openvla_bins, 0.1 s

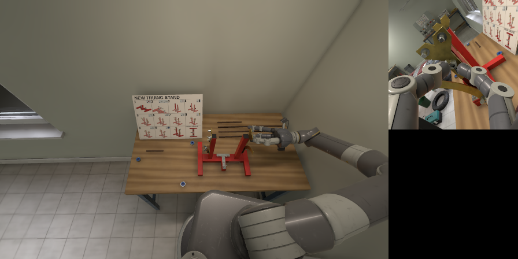R 299 47 834, -100 4 6, 5 -24 97, 10, tips 0 -17 176, 30 123 159, 0 16 178, -30 125 157. Base. Camera 977, 0 -55 -83

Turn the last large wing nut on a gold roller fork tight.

128 128 128 87 129 132 12 128 128 128 128 128 128 128 128 128 128 128 128 128 128 128
